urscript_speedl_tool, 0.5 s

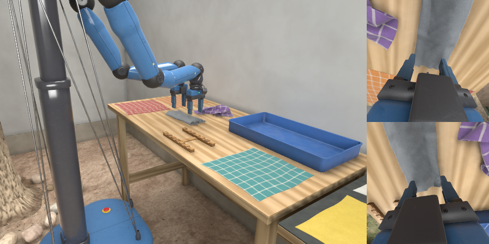R 71 418 1412, 0 100 2, 79 -1 61, 62. L -20 420 1532, 1 100 -1, -79 0 -61, 62. Base. Camera 478, 0 32 95, 100 -1 0

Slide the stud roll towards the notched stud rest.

speedl(in_tool([0.017, -0.055, 0.001, 0.02, 0.02, 0.00]), a=5) # right
rq_move(69) # right
speedl(in_tool([0.022, 0.058, 0.001, -0.01, 0.02, 0.00]), a=5) # left
rq_move(69) # left
set_base([0.000, 0.000, 0.000])
